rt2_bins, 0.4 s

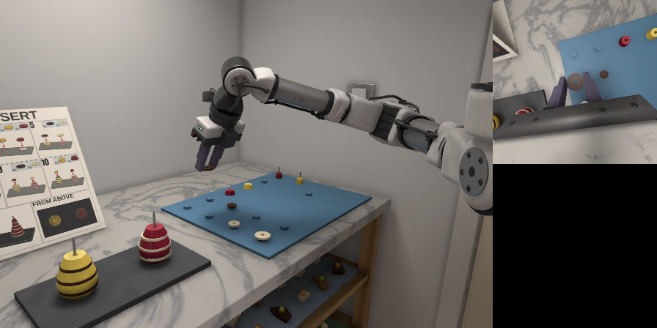R 808 45 142, 44 3 -90, 5 -100 0, 31. Base. Camera 174 530 352, 70 -67 -25, -69 -72 2

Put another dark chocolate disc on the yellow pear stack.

0 105 200 138 128 128 128 188 128 128 128
